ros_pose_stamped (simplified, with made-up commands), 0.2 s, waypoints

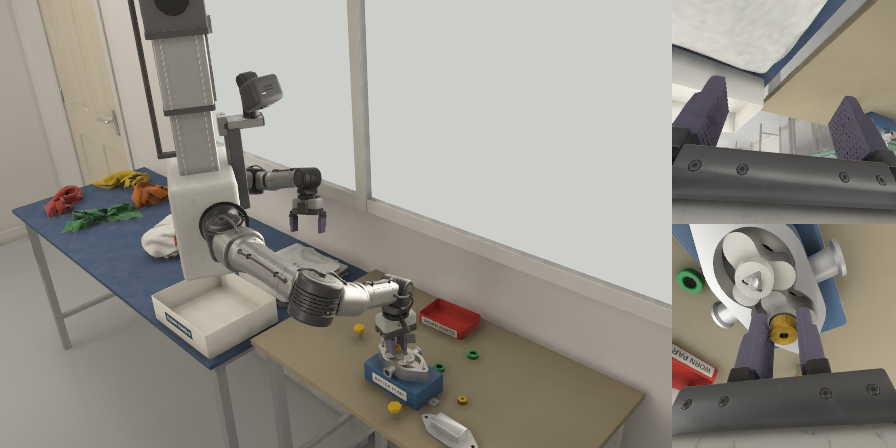R 429 -400 120, 0 0 -100, -98 -21 0, 24. L 326 220 190, -13 -32 -94, 79 -61 9, 94. Base. Camera -3 -1705 1173, 19 87 -45, 97 -25 -6
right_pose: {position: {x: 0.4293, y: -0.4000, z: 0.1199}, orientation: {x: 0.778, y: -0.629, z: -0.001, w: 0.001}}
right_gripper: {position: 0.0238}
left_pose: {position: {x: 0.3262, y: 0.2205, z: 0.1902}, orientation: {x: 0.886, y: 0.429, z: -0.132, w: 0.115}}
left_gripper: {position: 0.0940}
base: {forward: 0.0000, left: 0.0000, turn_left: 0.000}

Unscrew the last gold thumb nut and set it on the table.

right_pose: {position: {x: 0.4293, y: -0.4000, z: 0.1189}, orientation: {x: 0.917, y: -0.398, z: 0.000, w: 0.001}}
right_gripper: {position: 0.0123}
left_pose: {position: {x: 0.3260, y: 0.2204, z: 0.1903}, orientation: {x: 0.886, y: 0.429, z: -0.132, w: 0.115}}
